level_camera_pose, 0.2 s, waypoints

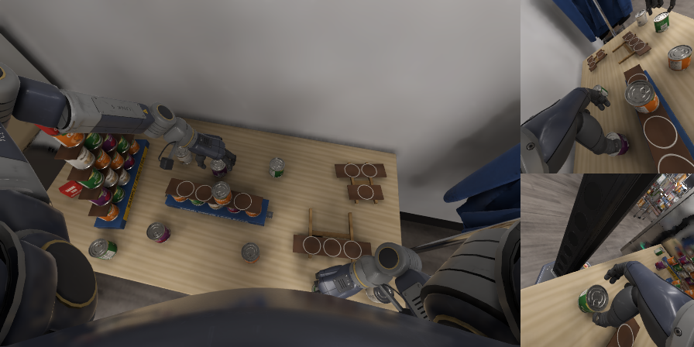R 187 722 -1, 0 100 0, -93 0 -38, 69, tips 15 5 125, 24 88 125, 6 88 125, -10 40 66, -21 39 59. L -141 658 360, 0 100 0, -100 0 -1, 68, tips 15 -5 124, 24 -88 125, 6 -88 125, -10 -40 66, -21 -39 59. Base. Head 0 63. Camera 810, 0 89 45, 100 0 0
R547681250500600500407500462069t500500500i500500500m500500500r500500500l500500500 L465664340500600500400500499068t500500500i500500500m500500500r500500500l500500500 B500500500 E500500

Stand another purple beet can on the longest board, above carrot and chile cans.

R547680250t500499500i500501500l501500500 L463671349500600500400500502069t500501500m500499500
